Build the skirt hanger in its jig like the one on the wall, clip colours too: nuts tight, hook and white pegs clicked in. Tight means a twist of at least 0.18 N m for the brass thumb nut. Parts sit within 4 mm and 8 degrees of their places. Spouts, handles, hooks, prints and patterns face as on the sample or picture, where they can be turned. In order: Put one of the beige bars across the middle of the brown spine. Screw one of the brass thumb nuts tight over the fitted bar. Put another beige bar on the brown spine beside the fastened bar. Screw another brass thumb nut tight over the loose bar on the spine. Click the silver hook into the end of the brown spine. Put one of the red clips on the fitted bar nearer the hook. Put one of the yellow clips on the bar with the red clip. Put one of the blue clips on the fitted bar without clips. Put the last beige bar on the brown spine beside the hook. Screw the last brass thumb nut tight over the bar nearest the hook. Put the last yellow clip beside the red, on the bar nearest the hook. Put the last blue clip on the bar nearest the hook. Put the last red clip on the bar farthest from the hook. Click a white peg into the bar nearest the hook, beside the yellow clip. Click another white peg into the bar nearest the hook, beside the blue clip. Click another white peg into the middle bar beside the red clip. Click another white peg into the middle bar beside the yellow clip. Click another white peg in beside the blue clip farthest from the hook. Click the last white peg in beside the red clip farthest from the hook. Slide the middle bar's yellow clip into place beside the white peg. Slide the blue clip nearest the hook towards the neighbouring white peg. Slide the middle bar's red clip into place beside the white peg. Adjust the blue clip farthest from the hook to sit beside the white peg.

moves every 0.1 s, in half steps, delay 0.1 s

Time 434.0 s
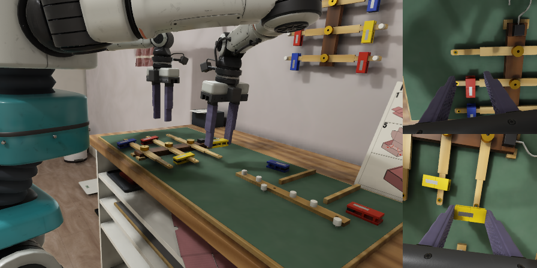C514 R513556448493599509581501559058e533477366 L467549498501600500570499428054e395486512

R436504590 L414490586501486501500
R438504588 L414490586499486501500e407492521
R436504587 L415490585499486501500
R436502590e463496592 L416488586501486501500
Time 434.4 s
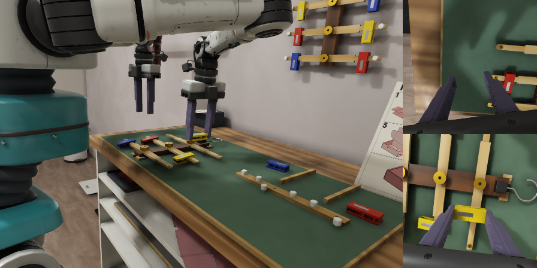C514 R499557468493599509581501559058e529477389 L447547517501600500577499436054e375485518

R438502588 L416488586501486501500
R438504588 L416490586501486501500
R438504588 L415492585500486500500
R438502588 L415490585500486500500
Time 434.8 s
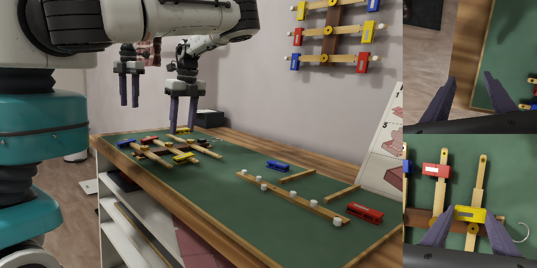C514 R485558487493599509581501559058e519478410 L429545535501600500583500445054e357485519

R438502588 L416488586501486501500e452494493
R438504588 L418488585501486501500e459488492
R445504579 L427490574501486501500
R455502564 L443494556500490500500
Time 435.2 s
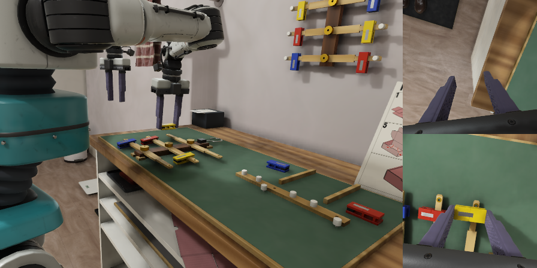C514 R470559506492599509581501559058e502481428 L410542554501600500589499454054e346484518

R473500542 L465496536500494500500
R489502518 L485498516
hold
hold
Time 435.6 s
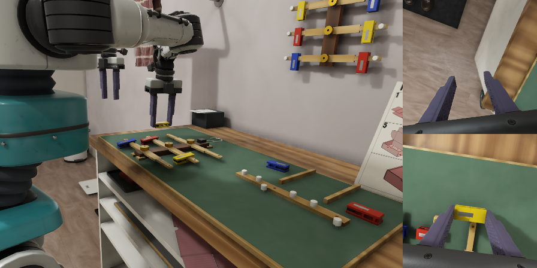C514 R465559514493599510581500559058e490484435 L403542561501600500591499458054e343484517

hold
hold
R501520499
R503540497
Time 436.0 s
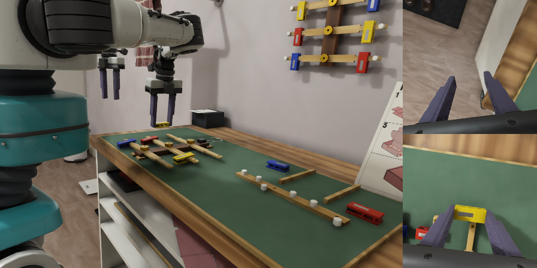C514 R465560514493599510581500559058e491484435 L403541561501600500591500458054e343484517

R504540493
R509530489
R512516483
R518504478
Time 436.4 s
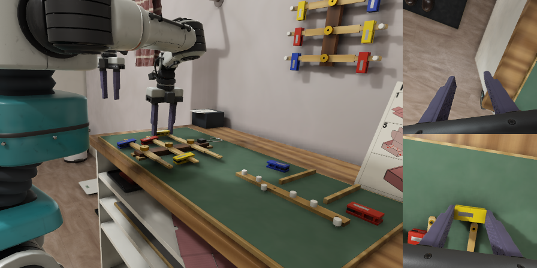C514 R467568512493599510581500559058e492488434 L404541560501600500591500458054e343484517

R525500468
R531500457
R531498454
R528498460e538482470
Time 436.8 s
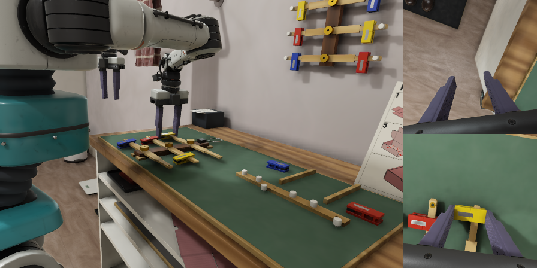C514 R473568504493599510581500559058e501486429 L404541560501600500591499458054e343484517

R516500477e522488480
hold
hold
hold
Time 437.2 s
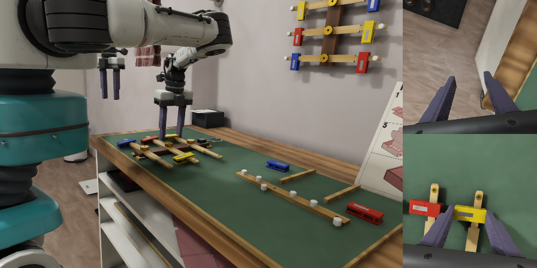C514 R476568500493599510581500559058e507484424 L404542560500600500591500458054e343484517

R500500500500500500510
R500500500500500500509
hold
hold
hold
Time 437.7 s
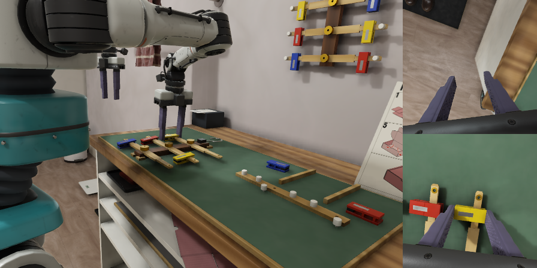C514 R476568500493599510581500559067e507484425 L404541560501600500591500458054e343484517

hold
R500496500
R503472497
R512450492500498500500
R544448468499496499500
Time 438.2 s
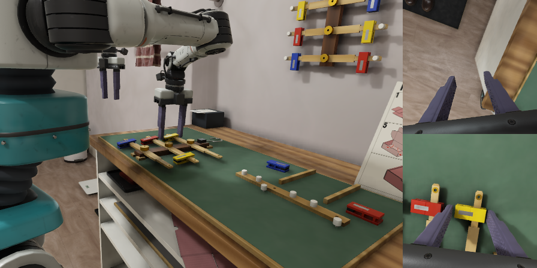C514 R476565500493599510581500559067e507483424 L404542561500600500591500458054e343484517

R577460442497496497500
R596480427496496498500
R599496421496494498500
R600504423496494498500
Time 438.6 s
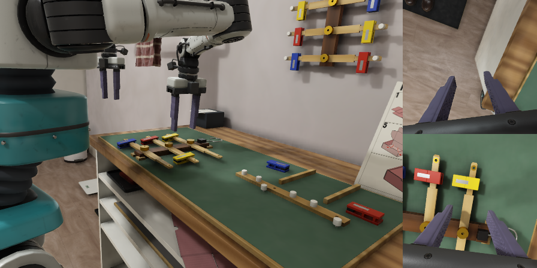C514 R491556489494599509579499562067e517478412 L404541560501600500591499458054e343484517

R602506421494496497500
R602506421494496497500e535496421
R602504421494494497500e528494425
R600504423494494497500
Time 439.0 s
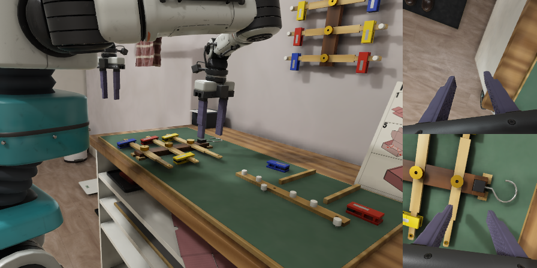C514 R513557472495600506576500565067e528478394 L404541560501600500591499458054e343483517

R600506423496494496500
R602504421497496497500
R602504421497496497500
R600504423496494496500
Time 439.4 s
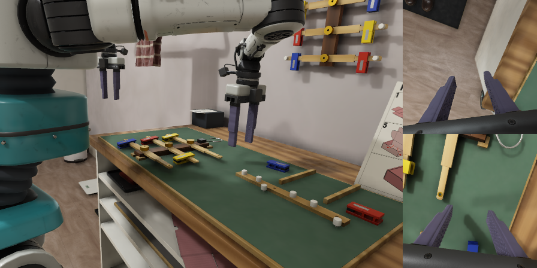C514 R536558454497600503573500568067e532479378 L404542560501600500591499458054e343484517

R596504427494494497500e503500459
R578504440497496497500
R558502457497498497500
R530502477
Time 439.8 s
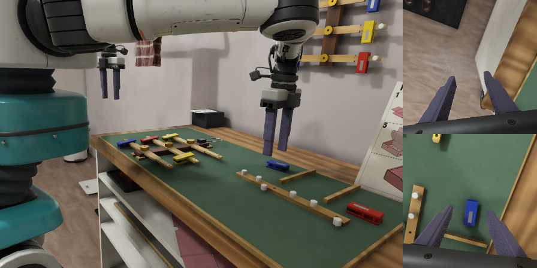C514 R556559439499600501571500571067e533480368 L404541560501600500591499458054e343483517

hold
hold
hold
hold
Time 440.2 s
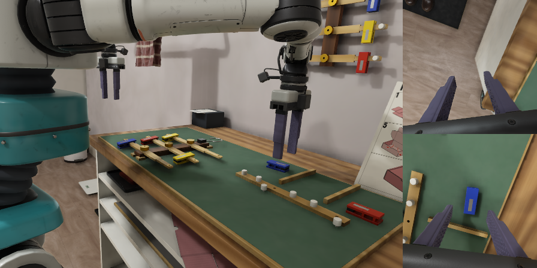C514 R560559436500600500570500571067e533480367 L403542561501600500591500458054e343483517

R500522500500498500472
R500544500
R500550500
R500540500
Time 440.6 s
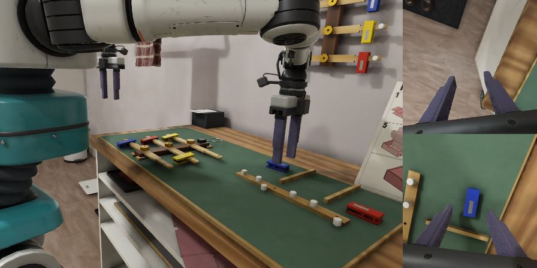C514 R560564436500600500570500572066e533482367 L404541560501600500591500458054e343483517

R500522500
hold
hold
hold
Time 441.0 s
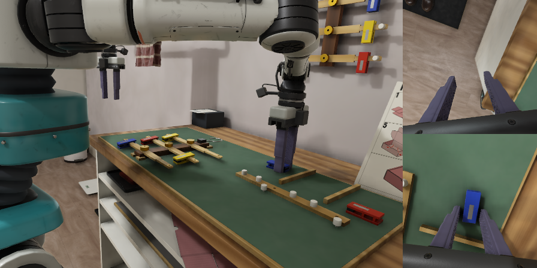C514 R560570436500600500570500572039e533484368 L404541560501600500591500458054e343483517

hold
R500500500500500500480
hold
hold
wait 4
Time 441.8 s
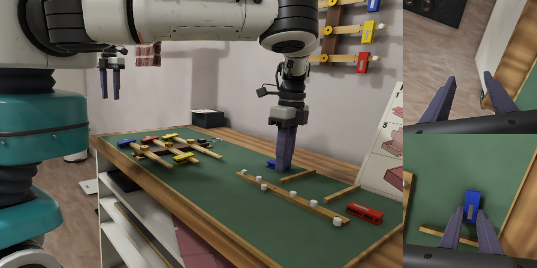C514 R560570436500600500570500572024e533484368 L404541560500600500591500458054e343483517

R500500500500500500493
R500486500
R500460500
R487442501500514500500
R465440503500540500500
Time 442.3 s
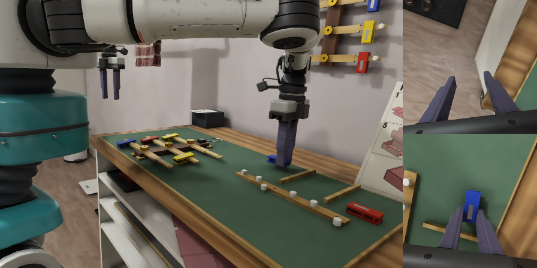C514 R560564436500600500571500571024e533483367 L404541560500600500591500458054e343483517

R448458502500558500500
R442484502499566501500e498482489
R439500502499570501500
R438504504500572500500
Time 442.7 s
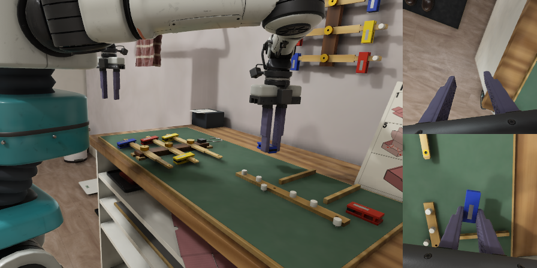C514 R549557436500600500594500533024e533478364 L404542560500600500591500458054e343484517

R438506504500572500500
R439506505501572501500
R439506505501572501500
R438504504500572500500
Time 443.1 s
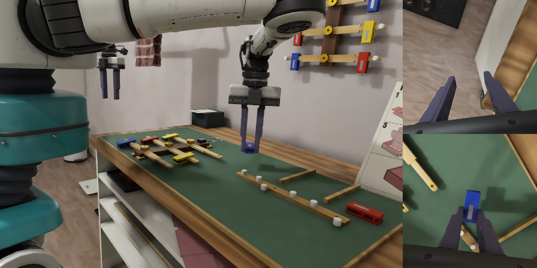C514 R535558437501600500598499479024e533478363 L404541560500600500591500458054e343484517

R438504504499570501500e500492511
R439504505500570503500e500490511
R446504504501562501500e498490513
R458504501500548500500e500496508
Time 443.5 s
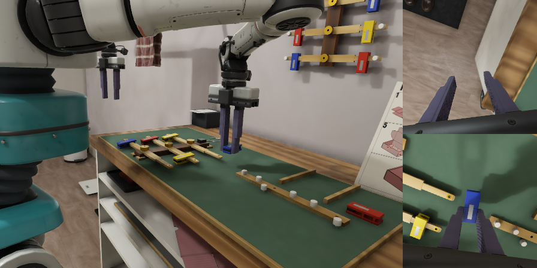C514 R521559438500600500574500433024e533476365 L404541561501600500591500458054e343483517

R473502501500532500500e500500508
hold
hold
hold
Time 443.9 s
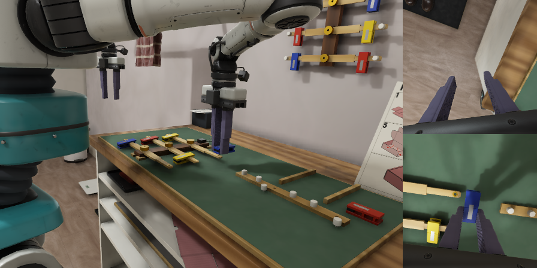C514 R516559438500600500560500420024e533476366 L404541560501600500591500458054e343483517

hold
R500522500
R499542501
R494540505
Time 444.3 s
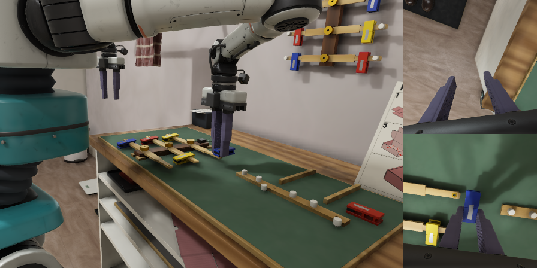C514 R516563438500600500560500420024e533476367 L403541560501600500591500458054e343483517

R491528511
R488516517
R484506521
R476500533
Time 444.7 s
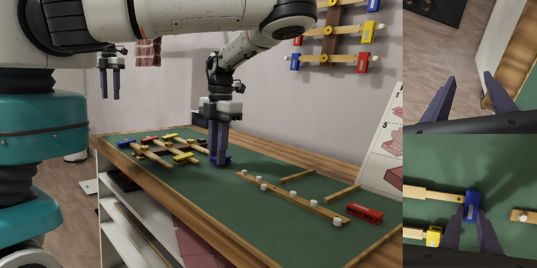C514 R514568441500600500560500420024e533479371 L404541560500600500591500458054e343483517

R469498543
R467498544
R470500539
R484500523
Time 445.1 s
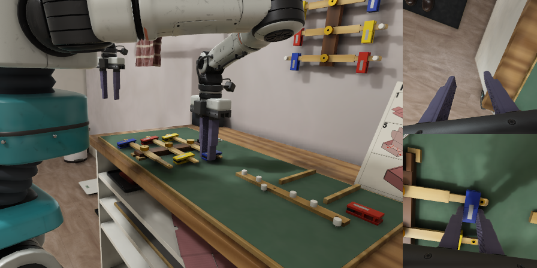C514 R508568450500600500560500420024e532479381 L404542561500600500591500458054e343483517

R494500508
hold
hold
hold
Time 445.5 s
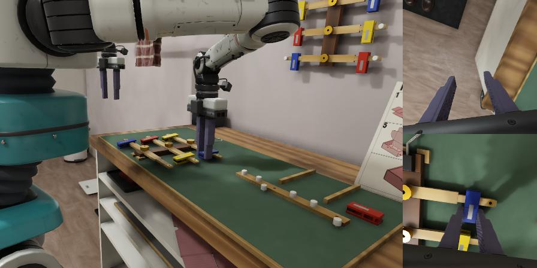C514 R506568452500600500560500420024e531479384 L404541560501600500591500458054e343483517

hold
R500500500500500500540
R500500500500500500540
R500500500500500500540
R500500500500500500540
R500500500500500500537
hold
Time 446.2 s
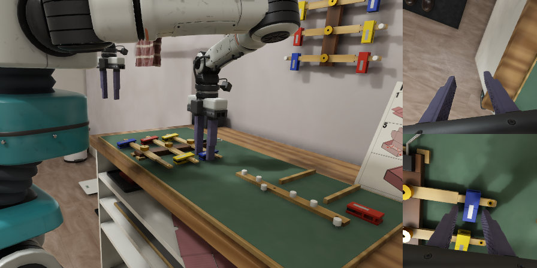C514 R506568452500600500560500420056e531479384 L404541560501600500591500458054e343483517

hold
hold
hold
hold
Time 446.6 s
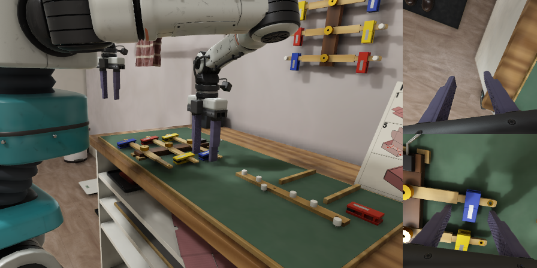C514 R506568452500600500560500420071e531479384 L404541560500600500591500458054e343483517

R501484499e499486499
R504458496
R525446477
R556452445
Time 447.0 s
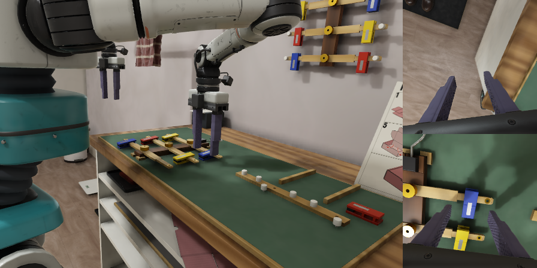C514 R507562451500600500560500420071e531477383 L403542561501600500591499458054e343483517

R579468421
R588488410
R589502408
R591506410497498500500e489512403
